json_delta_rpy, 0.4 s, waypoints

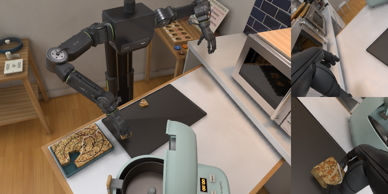R 547 -311 67, 0 1 -100, 96 29 1, 28, tips 13 11 104, 12 66 105, 6 38 54, -9 35 48, -18 35 44. L 401 299 297, 0 -1 -100, -100 0 0, 81, tips 13 10 103, 18 -89 104, 3 -90 105, -11 -90 102, -24 -88 86. Base. Camera 1141 -608 991, -58 40 -71, 53 85 5

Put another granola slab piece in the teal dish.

{"right": {"position": {"x": 5.1, "y": -136.2, "z": -2.5}, "rotation": {"roll": -0.5, "pitch": 0.0, "yaw": -37.2}, "grip": 0.16, "thumb": {"thumb_x": 0.3, "thumb_y": 7.5, "thumb_z": -0.6}, "index": {"index_x": 2.0, "index_y": -8.0, "index_z": -1.0}, "middle": {"middle_x": 0.0, "middle_y": 0.0, "middle_z": -0.1}, "ring": {"ring_x": -0.2, "ring_y": -0.3, "ring_z": 0.3}, "little": {"little_x": 0.3, "little_y": 0.0, "little_z": -0.1}}, "left": {"position": {"x": 0.0, "y": 0.3, "z": -0.1}}, "base": {"forward": 0.1, "left": -0.1, "turn_left": 0.0}}
